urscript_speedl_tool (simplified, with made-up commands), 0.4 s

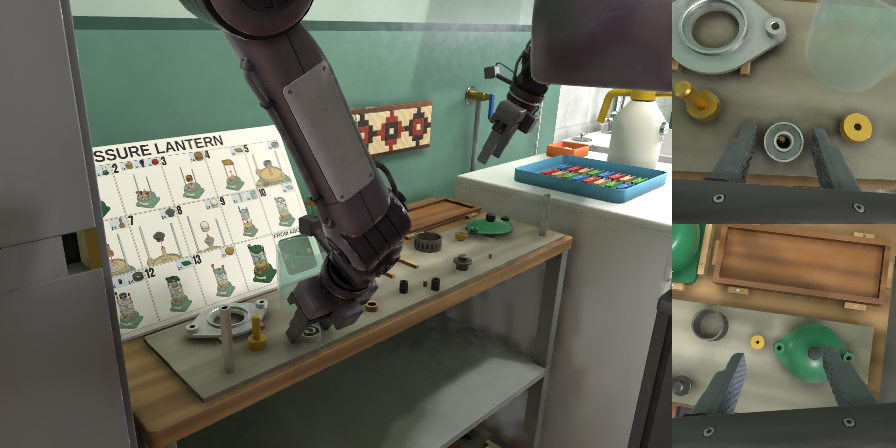R 327 239 1124, -34 91 25, 60 0 80, 67. L -39 407 700, -37 81 46, 78 0 63, 48. Base. Camera 433, 0 33 94, 100 0 0

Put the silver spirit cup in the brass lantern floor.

right: speedl(in_tool([0.000, 0.000, 0.000, 0.00, 0.00, 0.00]), a=5)
right: rq_move(101)
left: speedl(in_tool([0.001, 0.001, 0.000, 0.00, 0.00, 0.00]), a=5)
left: rq_move(186)
set_base([0.000, 0.000, 0.000])
